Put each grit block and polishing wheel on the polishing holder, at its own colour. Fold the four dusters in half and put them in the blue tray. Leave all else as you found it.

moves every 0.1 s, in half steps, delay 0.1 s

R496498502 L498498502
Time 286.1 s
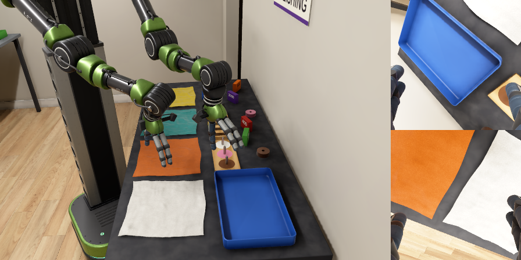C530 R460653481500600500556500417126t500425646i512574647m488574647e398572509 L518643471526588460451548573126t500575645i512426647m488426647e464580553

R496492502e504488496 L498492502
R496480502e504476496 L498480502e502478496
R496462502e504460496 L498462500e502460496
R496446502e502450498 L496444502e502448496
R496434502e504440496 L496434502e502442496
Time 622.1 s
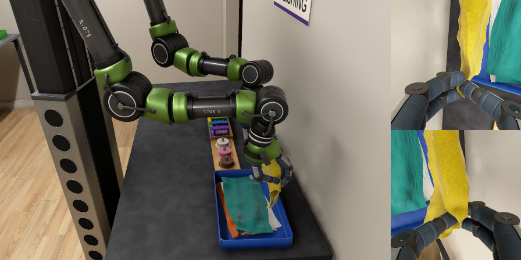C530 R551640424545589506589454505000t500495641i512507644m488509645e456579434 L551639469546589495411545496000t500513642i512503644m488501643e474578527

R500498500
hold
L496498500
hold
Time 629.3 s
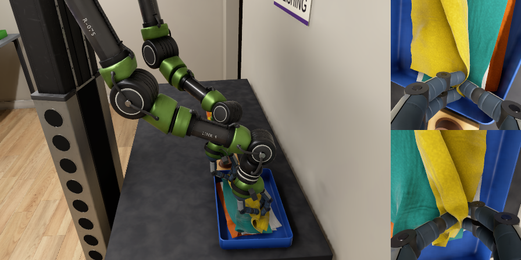C530 R540672428532594513590465526000t500495641i512507644m488509645e460578435 L523672470535594498407534485000t500512642i512503645m488501643e465581532

R512470497502504498500 L526464504502500496500
R514464497502504498500 L530460502
R516464497502504496500 L532458502500498496500
R518466497500504496500 L534460502500500494500
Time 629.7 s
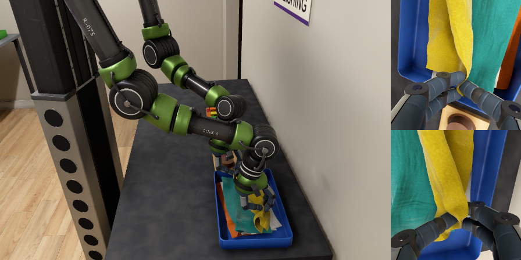C530 R542667428534593513590464523000t500495641i512507644m488509645e459578435 L528666470536593499408536485000t500512642i512503645m488501643e466581532

R520468497500504496500 L536460505502500494500
R520470497500506496500 L538462503
R522470500500506496500 L538464503502502496500
R524474500500506496500 L538466503500502496500
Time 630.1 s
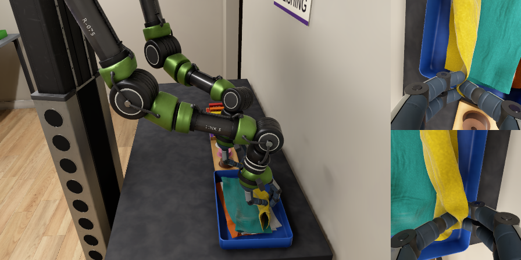C530 R546662427536592512590462521000t500495641i512507644m488509645e460577434 L535659471539592500409538486000t500512642i512503644m488501643e468580531

R526476500500506496500 L540466503500504494500
R526480500502506496500 L542466503
R528482502502506496500 L542470503500504496500
R530492502500506496500 L544476503500504496500
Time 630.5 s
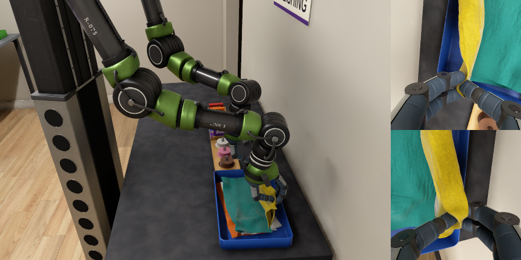C530 R551659427539592511590460517000t500495641i512507644m488509645e463576434 L542654471541591499409540488000t500513642i512503644m488501643e471579529

R530506502 L544486503
R524524504500504500500 L534504502
R516534503 L520520501500500502500
R500538502500500502500 L502534502
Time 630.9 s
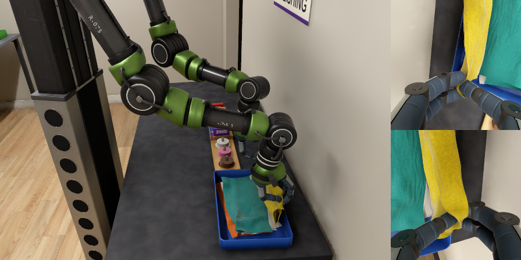C530 R556662427539591511590460515000t500495641i512507644m488509645e469574434 L548654471542591498410541489000t500513642i512503644m488501643e475578527

R488534501500496504500 L484540501500498504500
R480528501498494504500 L470540500500498504500
R476522500498494504500 L462536499500498504500
R472520500 L458534501500498504500
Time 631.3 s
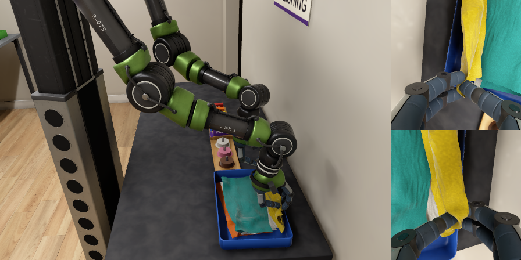C530 R554667427537592511591461517000t500495641i512507644m488509645e470573434 L546660471540592499409539488000t500513642i512503644m488501643e475578527

R470518502500496504500 L458532499498496504500
R470516502500496502500 L456532499
R468514502500494504500 L454528499
R466512502 L452524501500498504500
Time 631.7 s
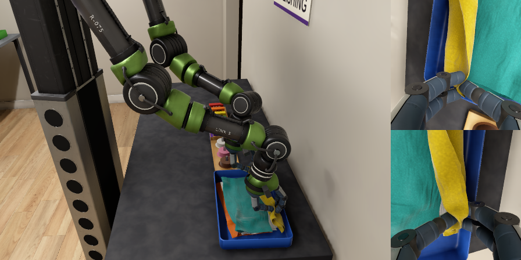C530 R549670427535593512591463520000t500495641i512507644m488509645e467574434 L538666471538593499408537486000t500512642i512503644m488501643e472579528

R464510501500496504500 L450522500
R464508501498496502500 L450522500500498504500
R464508501498496502500 L450520498
R466508504 L454518499500498502500
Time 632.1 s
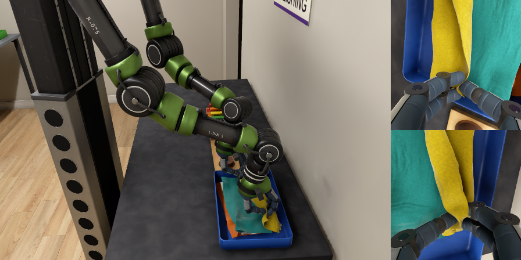C530 R543672427533594512591465522000t500495641i512507644m488509645e463576434 L530670470536593499408536485000t500512642i512503645m488501643e468580530

R470508504500498502500 L460516499500498502500
R476506502500498502500 L468512500
R482504501 L476508500498498502500
L484504501
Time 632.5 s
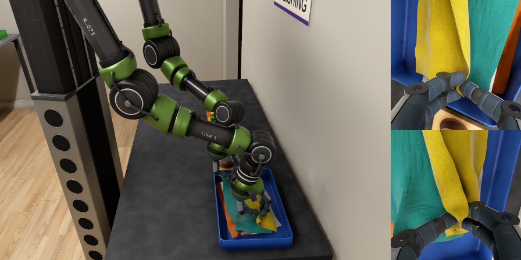C530 R539674428532594512591466523000t500495641i512507644m488509645e459578435 L524672470535594500408535484000t500512642i512503645m488501643e466581531

hold
R498498502
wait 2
Rt500515492i500487494m500485493
Rt500499499i500501499m500499498
Rt500480504i500517502m500516501
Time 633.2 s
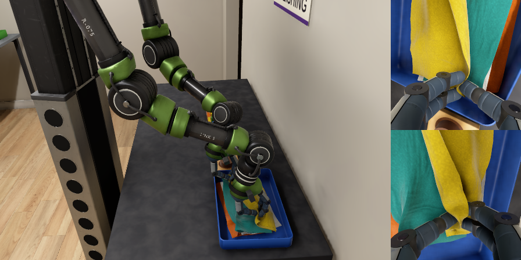C530 R538674428532594512591466524000t500495641i512508644m488509645e459578435 L523673470535594499408534483000t500512642i512503645m488501643e465581532

Rt500474504i500523502m500522501
Rt500472504i500523502m500524502
Rt500486502i500513501m500513501
Ri500505500m500504500
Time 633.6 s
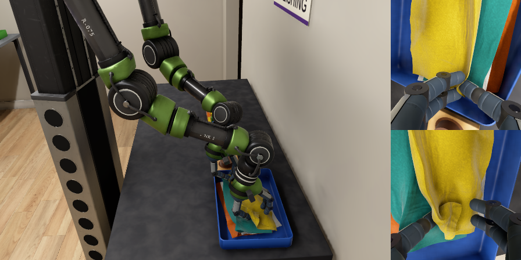C530 R538674428532594512591466524045t500468645i512530646m488531646e459578435 L523673470535594499408534483000t500512642i512503645m488501643e465581532

Rt500501500
R498498500500500502500t500501500m500499500
R498496500498500504500
R498496502497500508500
R496494502495502512500
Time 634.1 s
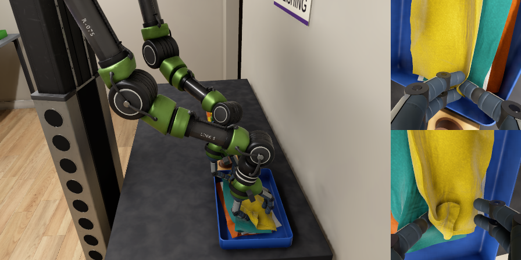C530 R538673428531594512591467524045t500468646i512531646m488530646e460577435 L523673470535594499408534483000t500512642i512503645m488501643e465581532

R496494502493502514500
R496494500493504518500
R496492500493504518500
R496492502493504520500
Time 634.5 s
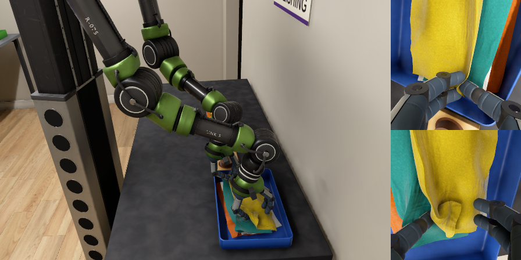C530 R538673428523597508594476523045t500468646i512531646m488530646e465575435 L523673470535594499408534483000t500512642i512503645m488501643e465581532

R496492502493502518500
R494492502493502516500
R496494500495502512500
R496496500495502510500
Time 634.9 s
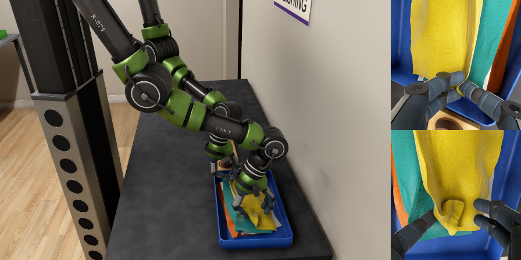C530 R537672428513599504596486523045t500468646i512531646m488530646e471573435 L523673470535594499408534483000t500512642i512503645m488501643e465581532

R498496500
hold
hold
hold
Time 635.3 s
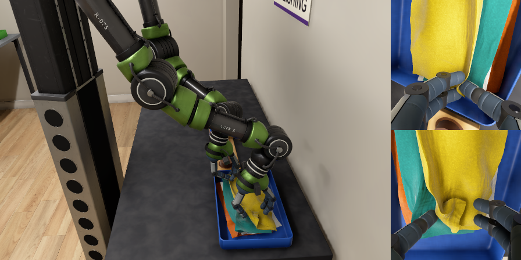C530 R537672427510599502597490522045t500468646i512531646m488530646e473572435 L523673470535594499408534483000t500512642i512503645m488501643e465581532

R498500504500500502500t500499500i500501500m500502500
R498504504500498506500
R498508506499496510500
R496510506497494512500t500499500
R490506501497496514500
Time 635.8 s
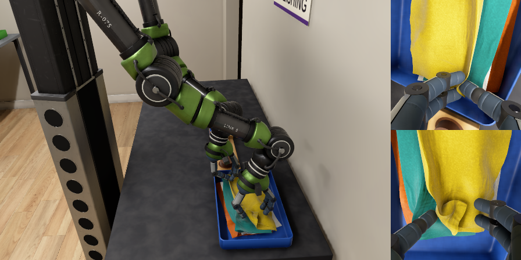C530 R536673428506600502597494524047t500467646i512532646m488532646e478569436 L523673470535594499408534483000t500512642i512503645m488501643e465581532

R482502495497496512500
R477498488497498510500
R473496484
R471492484498500506500
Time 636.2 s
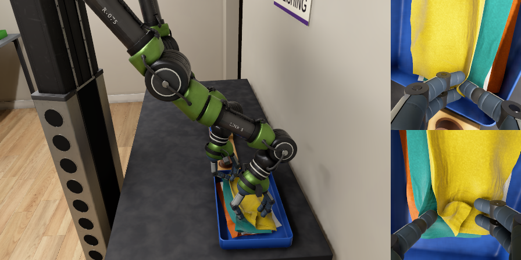C530 R534674427500600500597500525048t500467646i512532646m488532646e481567435 L523673470535594499408534483000t500512642i512503645m488501643e465581532

R473490482
R473490482498500504500
R475490482500500504500
R475488482500500504500
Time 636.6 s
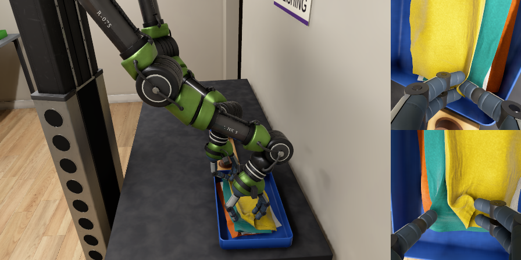C530 R529672423497600500597503526048t500467646i512532646m488532646e475571435 L523673470535594499408534483000t500512642i512503645m488501643e465581532

R477488482500500504500
R475488482498500504500
R477488482
R477488482498500502500
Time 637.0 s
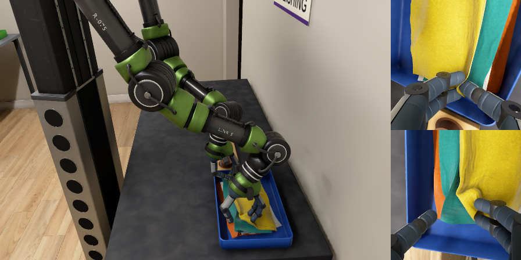C530 R526670420495600499597505526048t500467646i512532646m488532646e470573434 L523673470535594499408534483000t500512642i512503645m488501643e465581532

R477488482500500502500
R479488484500500502500
R481490487
R485492489498500502500
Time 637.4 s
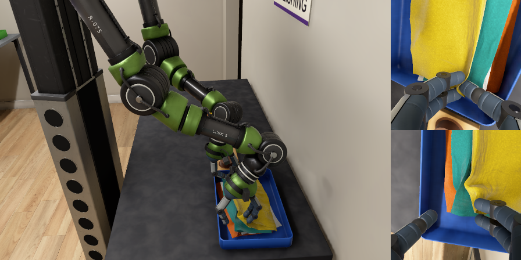C530 R522669417494600499596506526048t500467646i512532646m488532646e466575433 L523673470535594499408534483000t500512642i512503645m488501643e465581532

R488494493
hold
R496496500
hold
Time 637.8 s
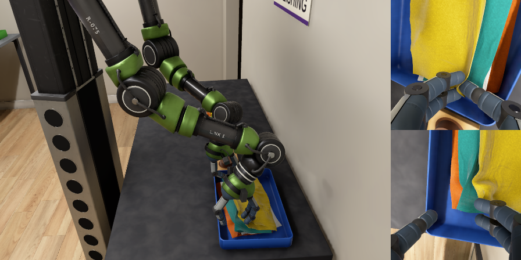C530 R521668416493600498596507526048t500467646i512532646m488532646e465575433 L523673470535594499408534483000t500512642i512503645m488501643e465581532

R498498500
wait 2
R498496500 Lt500481491i500514491m500511494
R498494502502502496500 Lt500493497i500499498m500497500
R498490502502502494500 Lt500506502i500481502m500482503
R496486500503502490500 L498498500t500512503i500475502m500476503
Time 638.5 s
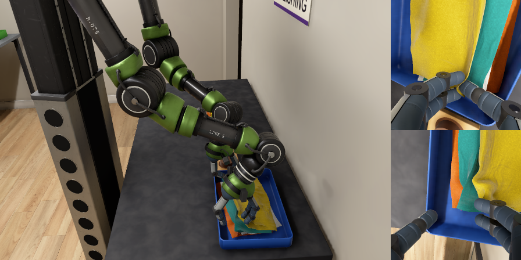C530 R521668416494600499597506525048t500467646i512532646m488532646e463576433 L523673470535594499408534483000t500512642i512501644m488499643e465581532

R496480500503502486500 L498496500t500514504i500475502m500476503
R496478500503504484500 L498494500t500509502i500486501m500487501
R496474500505506482500 L498492502i500495500m500495500
R498472500505506480500t500496500i500505500m500504500 L498490502
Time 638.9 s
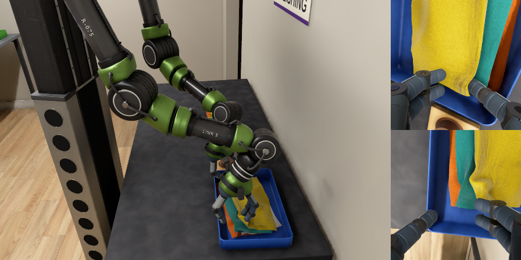C530 R521665416502600501597498524048t500467646i512532646m488532646e456579434 L523672470535594499408534483031t500524646i512476647m488476646e465581532

R496470500506506478500t500487500i500513500m500513500 L500482502502500498500m500501500
R496468500504504478500t500479500i500521500m500520500 L500474502502500496500
R496468500504504478500t500474500i500526500m500526500 L498466502502500494500t500499500
R496470500504504478500t500473500i500528500m500528500 L496458502500500494500
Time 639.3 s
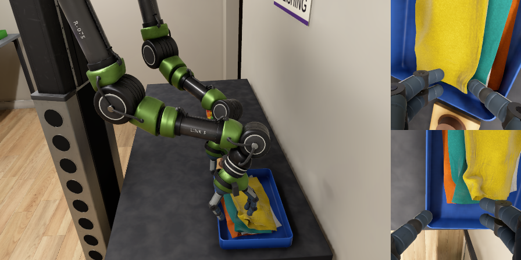C530 R521660416514599503597486520076t500453646i512546647m488546647e447581435 L524669470536593500408535484031t500525646i512477646m488477646e464581533

R492472499503506480500t500479500i500521500m500521500 L494454502
R486472501503506482500t500487500m500512500 L490452503502502496500t500504500i500496500m500496500
R480470503503506484500t500492499i500507499m500507499 L481450507t500513500i500487500m500487500
R471470506503506486500m500504500 L471450512504504496500t500521500i500479500m500479500
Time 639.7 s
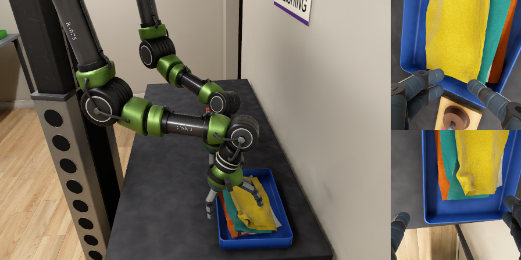C530 R520655416525597505595475517126t500428646i512571647m488571647e439582436 L523662470538592500409538484033t500526646i512475646m488476646e461582536

R459470509501506486500 L459450517504504498500t500526500i500474500m500474500
R449472512501506486500 L446452520504504498500t500528500i500472500m500472500
R437474515501508486500i500501500 L432454525504504498500t500527500i500476500m500471500
R427476517503508488500 L418460530504506498500t500521500i500479500m500479500
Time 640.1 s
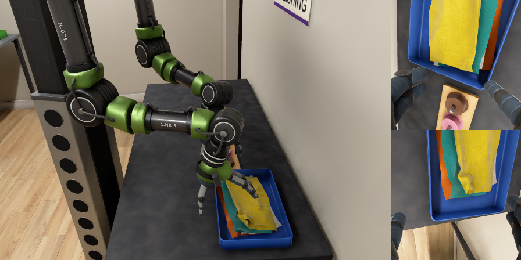C530 R515651417532595505594468514126t500425645i512573646m488574647e430583438 L517654472539592501409539487083t500551646i512451647m488451647e457583540

R418478520501508490500 L407466531504506498500t500513500
R414482522501508492500 L401472533504506498500t500509499i500490499m500492499
R414486524500508494500 L401478533504506498500
R416490522500508496500 L401484533504506500500m500497500
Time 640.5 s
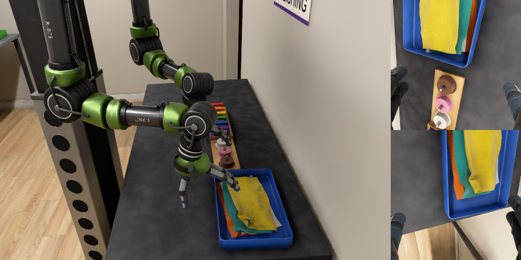C530 R501647420538592504592462509126t500425645i512574646m488574647e411581443 L501648478541591502409541491126t500574646i512428647m488428647e448583552

R422492520 L409488532
R433494517500504498500 L420492528502504502500i500499500
R445496514500504498500 L434494521502504500500
R459498511 L451498516
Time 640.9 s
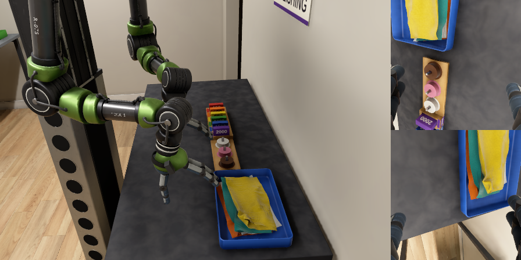C530 R489646423540592503592460506126t500425645i512574646m488574647e401579446 L488646482541591503409541494126t500576645i512427646m488426647e445582560

R473498508 L469498510500502500500
hold
hold
hold
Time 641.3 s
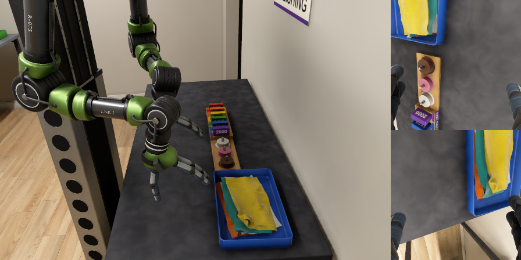C530 R484645425540591502591460505126t500425645i512574646m488574647e395577448 L481646485541591502409541496126t500576645i512426646m488426647e445581565

hold
hold
R510506499500500502500
R522510498500500504500
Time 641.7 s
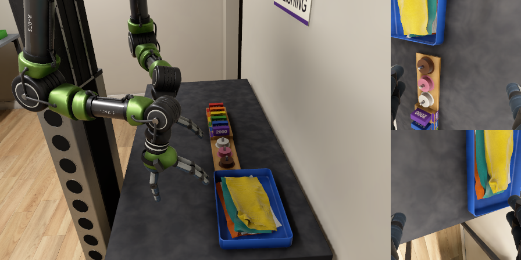C530 R484646425540592502591460505126t500425645i512574646m488574647e396577448 L481646485541591502409541496126t500576645i512426646m488426647e444581565

R540518495500500506500
R553522494499500508500
R561526494499502510500
R563528493499502510500
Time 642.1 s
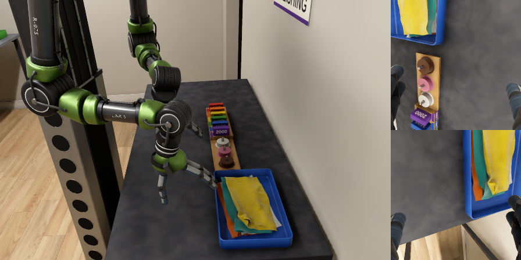C530 R492649424536593502593464504126t500425645i512574646m488574647e405580444 L481646484541591502409541496126t500576645i512426646m488426647e444581565

R563528495499500510500
R561528492499500510500
R561528494499500510500
R559530494499500512500
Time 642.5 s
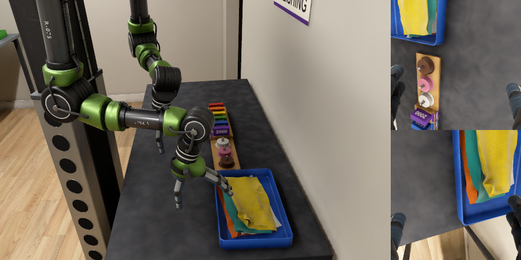C530 R502654422531595501595469504126t500425645i512574646m488574647e419583441 L481646484541591502409541496126t500576645i512426646m488426647e444581565

R557534494501500514500
R555538492501500516500
R547544493499500516500
R536546495499500518500
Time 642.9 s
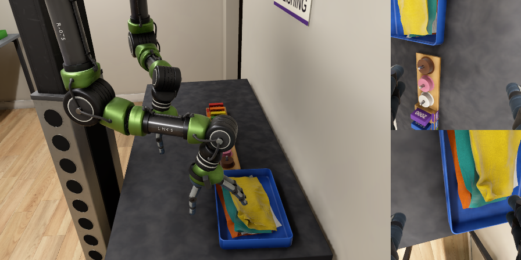C530 R511661421522598501597478504126t500425645i512574646m488574647e434583437 L481646484541591502409541496126t500576645i512426646m488426647e444581565

R520548495499500516500
R508544497499500514500
R498536500499500510500
R494528500500500506500
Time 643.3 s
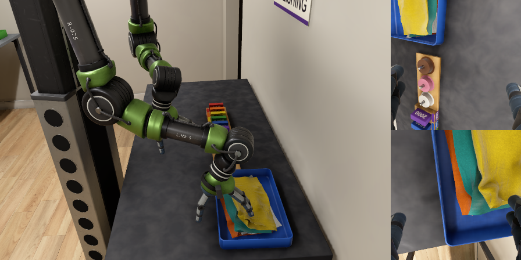C530 R514668420514599501599486504126t500425645i512574646m488574647e442582436 L481646484541591502409541496126t500576645i512426646m488426647e444581565

R488522501500500504500
R484518501
R482516501500500502500
R478516498
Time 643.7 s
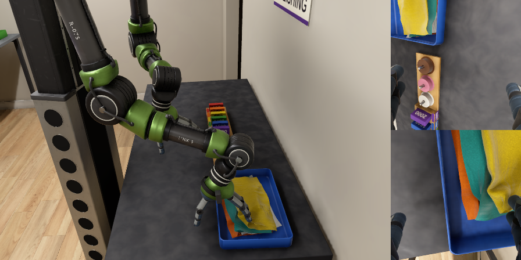C530 R512672420512599501599488504126t500425645i512574646m488574647e445582435 L481646484541591502409541496126t500576645i512426646m488426647e444581565

R478514498
R478512498
R478510500
R478510500
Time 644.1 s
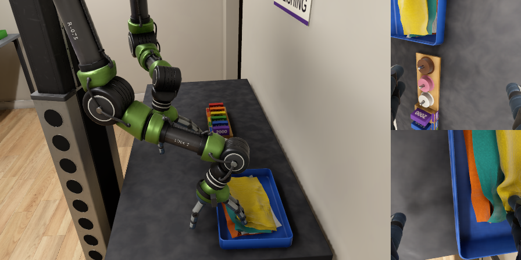C530 R509675420511599501599489504126t500425645i512574646m488574647e443582436 L481646484541591502409541496126t500576645i512426646m488426647e444581565

R480506501
R484504499
hold
R494500500
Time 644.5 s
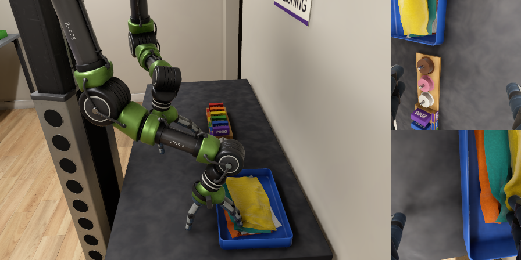C530 R506676420511599501599489504126t500425645i512574646m488574647e440582436 L481646484541591502409541496126t500576645i512426646m488426647e444581565

hold
hold
R496488502500500496500
R494474504499498492500
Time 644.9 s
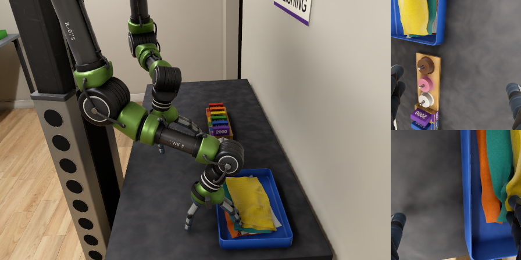C530 R506675420512599501599488504126t500425645i512574646m488574647e440582436 L481646484541591502409541496126t500576645i512426646m488426647e444581565

R490462503499498488500
R488454503499500486500
R482448503501500484500
R478442504501500482500
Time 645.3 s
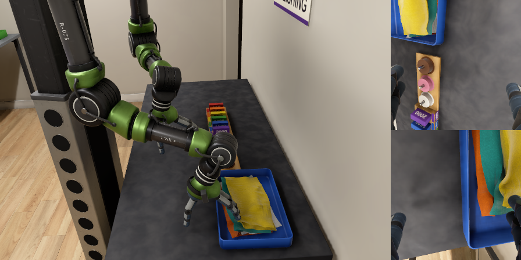C530 R504668420519598501598481505126t500425645i512574646m488574647e431583438 L481646484541591502409541496126t500576645i512426646m488426647e444581565

R469440506501500480500
R461438509501500480500
R451438510501500480500
R445438512501500482500
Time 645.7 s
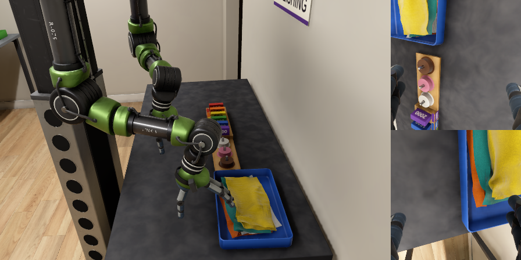C530 R499658422530595502595470505126t500425645i512574646m488574647e417582441 L481646484541591502409541496126t500576645i512426646m488426647e444581565

R439440512501500484500
R435446513501500486500
R435452513501500488500
R439460512501500490500
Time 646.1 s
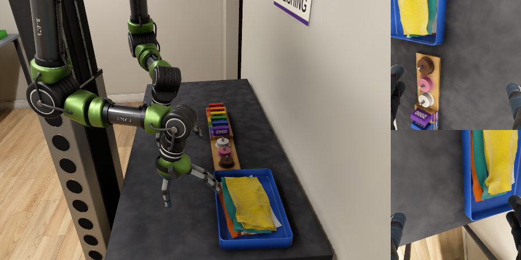C530 R489649424538593502592462505126t500425645i512574646m488574647e402579446 L481646484541591502409541496126t500576645i512426646m488426647e444581565

R457474509
hold
hold
hold
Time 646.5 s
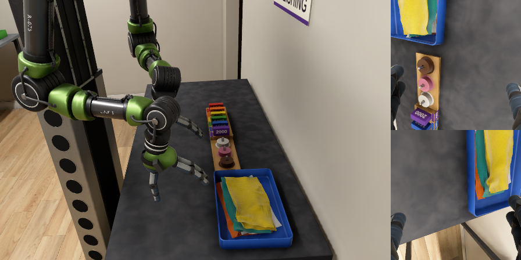C530 R484646425540591502591459504126t500425645i512574646m488574647e395577448 L481646485541591502409541496126t500576645i512426646m488426647e444581565

hold
hold
hold
R500500500
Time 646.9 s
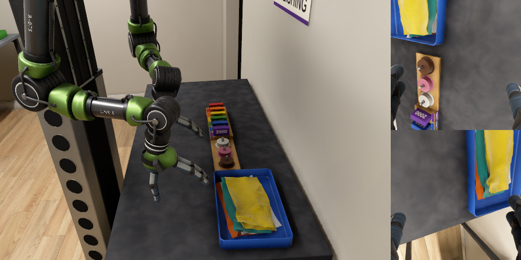C530 R484646425540592502591460504126t500425645i512574646m488574647e395577448 L481646484541591502409541496126t500576645i512426646m488426647e444581565

hold
hold
hold
hold
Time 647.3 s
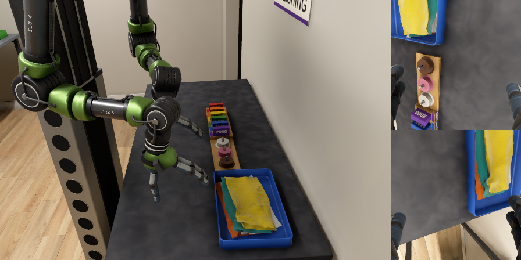C530 R484646425540592502591460504126t500425645i512574646m488574647e395577448 L481646485541591502409541496126t500576645i512426646m488426647e444581565

hold
